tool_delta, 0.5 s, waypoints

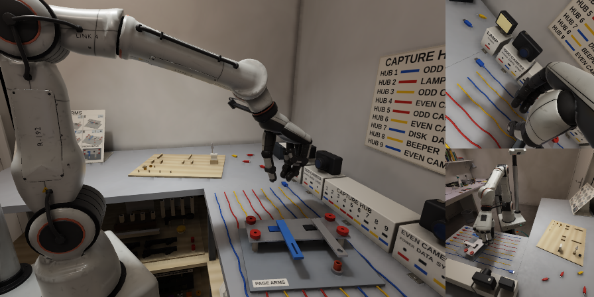R 169 249 595, -2 100 -4, 92 4 40, 25, tips 21 43 177, 33 90 178, 9 90 178, -14 57 94, -30 55 85. Base. Camera 380, 0 27 96, 100 0 0

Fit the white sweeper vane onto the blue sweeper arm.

R695490495497501449500t500500500i500500500m500499500r500500500l500500500 B500500500
